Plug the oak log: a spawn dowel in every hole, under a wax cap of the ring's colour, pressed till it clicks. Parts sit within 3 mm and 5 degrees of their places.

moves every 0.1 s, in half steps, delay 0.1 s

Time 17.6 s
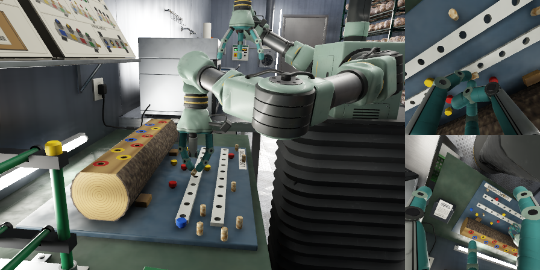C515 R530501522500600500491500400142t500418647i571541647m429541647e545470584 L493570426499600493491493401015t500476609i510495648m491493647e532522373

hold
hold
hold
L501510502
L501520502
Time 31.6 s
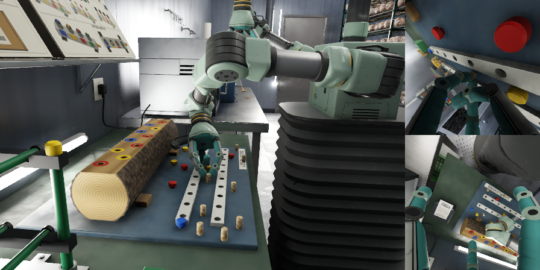C515 R530501522500600500491500400142t500418647i571541647m429541647e545470584 L501577433511565425487576564016t500474609i508495647m490494648e512503419

hold
hold
hold
L503498498
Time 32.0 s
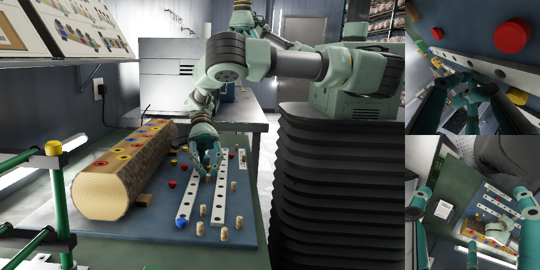C515 R530501522500600500491500400142t500418647i571541647m429541647e545470584 L501578433511565425487576564016t500474609i508494647m490494648e512503419

hold
hold
hold
hold
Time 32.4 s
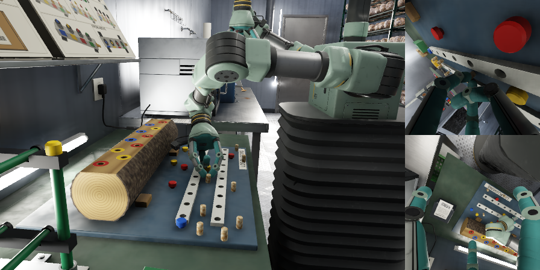C515 R530501522500600500491500400142t500418647i571541647m429541647e545470584 L501578433511565425487576564016t500474609i508494647m490494648e512503419

hold
Lt500502500i503498500m497498500
hold
Lt500501500
Lt500500498i503499500m497499500
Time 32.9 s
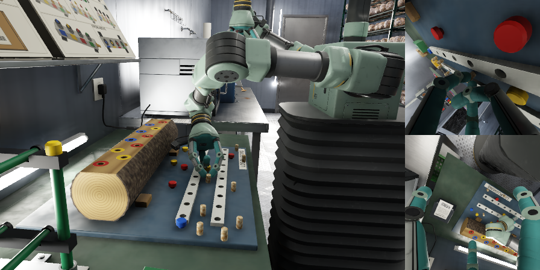C515 R530501522500600500491500400142t500418647i571541647m429541647e545470584 L501578433511565425487576564017t500476609i510493647m489493647e512503419

L502498499i503499500m497499500
Li503499500m497499500
Lt500499500i503499500m497498500
Lt500499501i503499499
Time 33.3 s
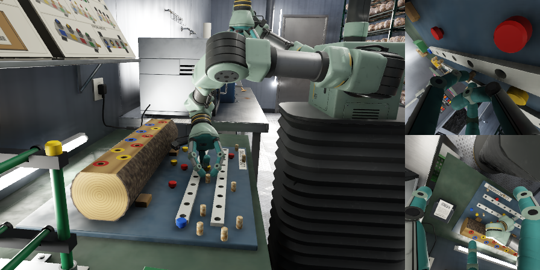C515 R530501522500600500491500400142t500418647i571541647m429541647e545470584 L501578433511565425487576564022t500476607i513492647m485492647e512503419

Lt500499502i503499500m497498500
Lt500500503i503499500
Li503498500m497498500
Li503498500
Li503498500m498499499
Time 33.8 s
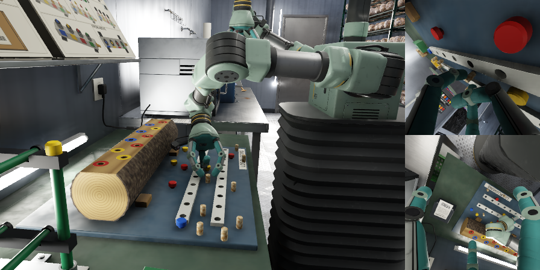C515 R530501522500600500491500400142t500418647i571541647m429541647e545470584 L501578433511565425487576564028t500475610i517490647m482489647e512503419

Lt500500499m499500499
L502490499
L502478499
L502470496508500502500
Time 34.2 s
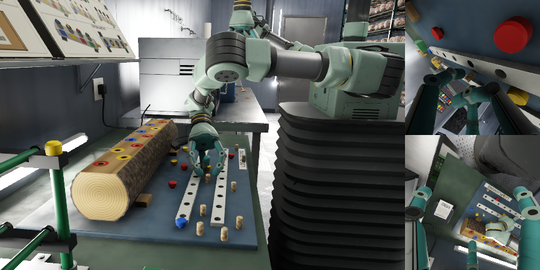C515 R530501522500600500491500400142t500418647i571541647m429541647e545470584 L501577433511565425487576564031t500475610i520489647m480489647e512502419

L503470493520500502500t500500501
L504474491535500505500
L505480488547500505500
L502480485550500505500t500500499
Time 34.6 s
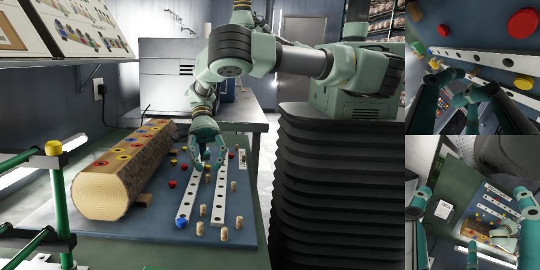C515 R530501522500600500491500400142t500418647i571541647m429541647e545470584 L502573432510576436486565575031t500475611i520489647m480489646e514499409

L502482485550500505500e533518387
L502484487538500505500
L503490493524500502500
Lt500500501
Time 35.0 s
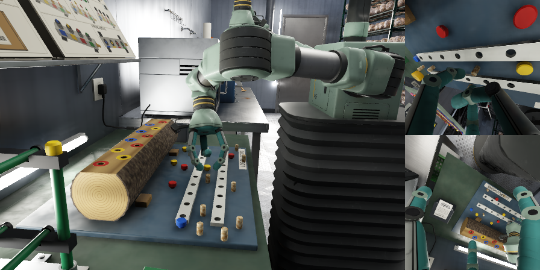C515 R530501522500600500491500400142t500418647i571541647m429541647e545470584 L502571431507589455484545588031t500475610i520489647m480489646e519501393

hold
Lt500500501
Lt500500499
L502498499501500502500t500514518i497502500m503502500
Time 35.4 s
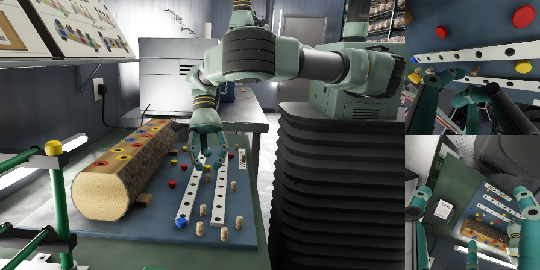C515 R530501522500600500491500400142t500418647i571541647m429541647e545470584 L502571431508590457485544588031t500475611i520489647m480489646e520502392

L503494498511500503500t500540535i499501500m502501500
L504492495521500504500t500539532
L504488491533500504500t500533519
L505488488541500506500t500516506
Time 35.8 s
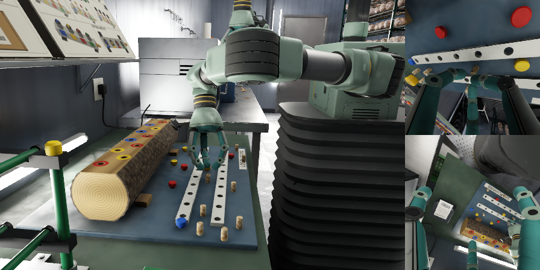C515 R530501522500600500491500400142t500418647i571541647m429541647e545470584 L502571431506592462484538591018t500510643i518490647m482490647e521502389

L505488485545500506500
L505486485546500507500t500503501
L506486487544500507500
L506488490539500507500
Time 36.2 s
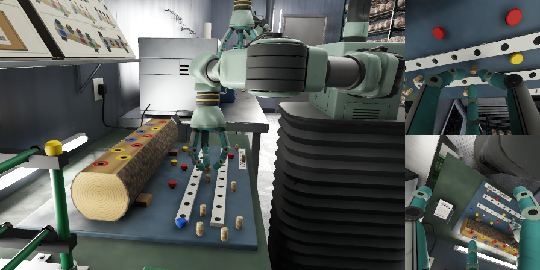C515 R530501522500600500491500400142t500418647i571541647m429541647e545470584 L502569429502599486483515598026t500521647i518490647m482490647e529506376

L505492492
hold
hold
hold
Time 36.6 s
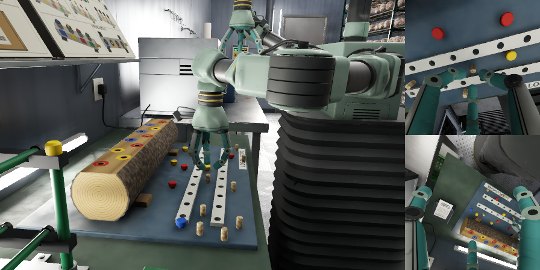C515 R530501522500600500491500400142t500418647i571541647m429541647e545470584 L502568428500600500483500599026t500521647i518490647m482490647e536510367

hold
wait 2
L504496502
hold
hold
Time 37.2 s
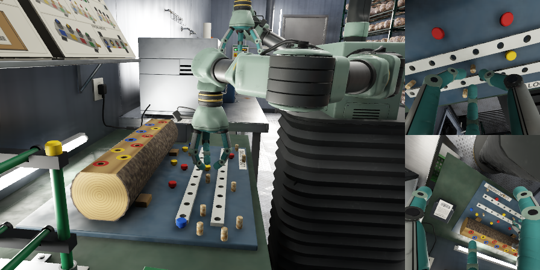C515 R530501522500600500491500400142t500418647i571541647m429541647e545470584 L502568428500600499483500599026t500521647i518490647m482490647e536510367

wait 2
L501512502503502501500
L499524503
L501536502
L501536502500500500500
